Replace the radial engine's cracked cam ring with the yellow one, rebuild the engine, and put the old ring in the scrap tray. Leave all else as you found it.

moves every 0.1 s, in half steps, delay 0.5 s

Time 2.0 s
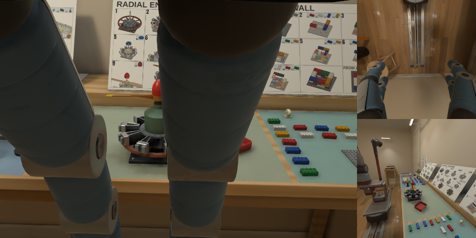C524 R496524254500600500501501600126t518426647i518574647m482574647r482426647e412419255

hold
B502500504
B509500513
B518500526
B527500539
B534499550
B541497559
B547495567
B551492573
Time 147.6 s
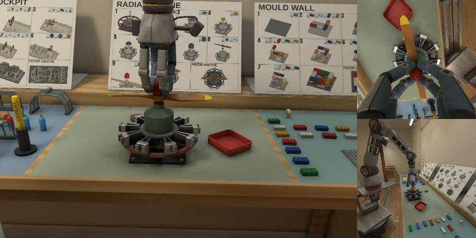C524 R489550405500600500479500402002t519491647i518509646m482510647r482490647e455427342

hold
Ri500501500m500499499r500501499
R500498500500498500500t500498499i500503500m500503499r500499499
R500498500500496500500t500495500i500506501m500506500r500496500
R500498500500488500500t500494500i500506501m500507500r500495500
R500498500500452500500t499495500r500495500
R500500500500414500500i500503500
R500500500500396500500r500499500
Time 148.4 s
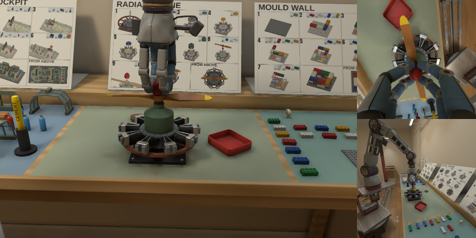C524 R489550405500600500479500402004t519490647i518510646m482509647r482489647e455426342

R500500500500392500500
R500500500500390500500
R500500500500390500500t500501500
R500500500500390500500
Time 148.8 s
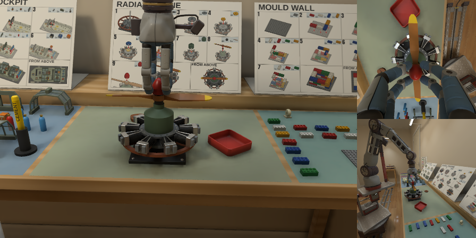C524 R489550405500600500505500400016t518484647i518515647m482516647r482484647e455426341

R500500500500392500500
R500500500500392500500
R500500500502392500500
R500500500502390500500
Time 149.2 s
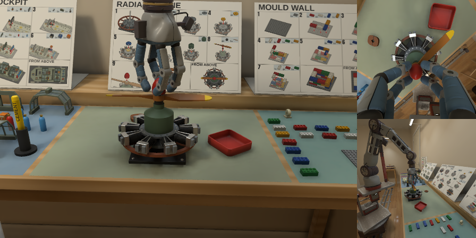C524 R489550405500600500575500434018t518483647i518517647m482516647r482483647e455426342

R500500500500390498500
R500500500500392498500
R500500500500392500500
R500500500500390500500
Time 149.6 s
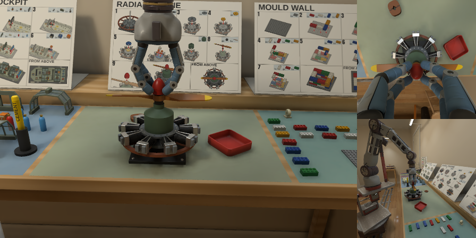C524 R489550405500600500600500510017t518484647i518517647m482516647r482483647e455427342

R500500500500390500500
R500500500500392500500
R500500500500392500500
R500500500500390498500
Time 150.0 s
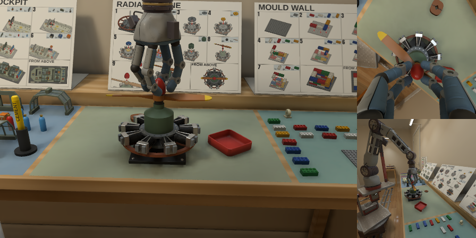C524 R489550405500600500561500579017t518484647i518517647m482516647r482483647e455426341

R500500500500390498500
R500500500500392500500
R500500500500392500500
R500500500500392500500
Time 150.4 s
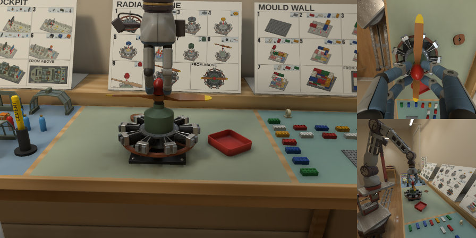C524 R489550405500600500485500599017t518484647i518517647m482516647r482483647e455426341

R500500500500390498500
R500500500500390498500
R500500500500392500500
R500500500500392500500
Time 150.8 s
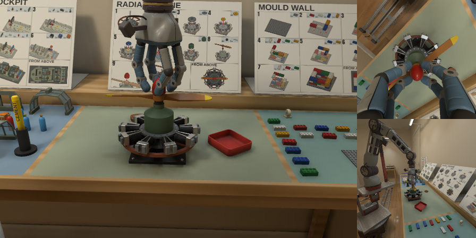C524 R489550405500600500418500557017t518484647i518517647m482516647r482483647e455426341

R500500500500398500500
R500500500500436500500
R500500500500478500500
R500500500
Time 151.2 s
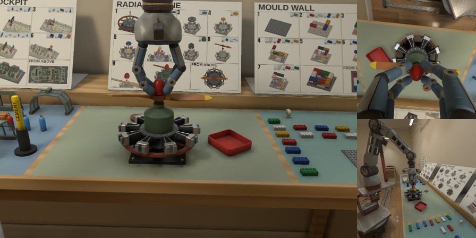C524 R489550405500600500402500479017t518484647i518517647m482516647r482483647e455426341

hold
R500500500500500500500
hold
Rt500503500i500496500m500496500r500504500
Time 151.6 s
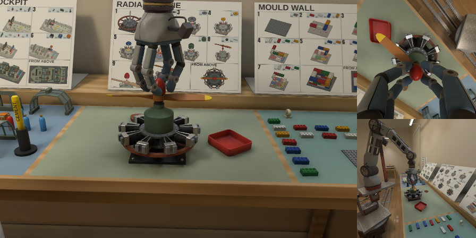C524 R489550405500600500430500428017t518484647i518517647m482516647r482483647e455427342

Rt500505500i500495500m500495500r500506500
Ri500495500m500495500
Rt500501500i500498499m500498499r500503499
Rt500503498i500494497m500494497r500508496
Rm500494497
R500500500500524500500t500504498i500495498m500494497r500508496
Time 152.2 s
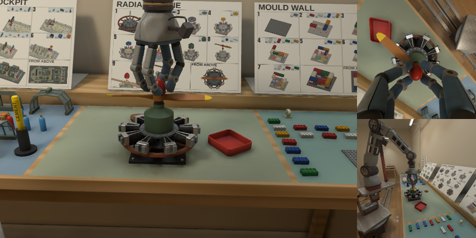C524 R489550405500600500430500428014t518486647i518515647m482515647r482485647e455426342

R500500500500568500500t500504498i500495498m500493497r500509496
R500498500500598500500t500505498i500494498m500491497r500510496
R500498498500608500500i500494497m500491496r500510496
R500498498500610500500t500506498i500492497m500489496r500512495
R500498498500610500500t500506497i500491496m500488495r500513494
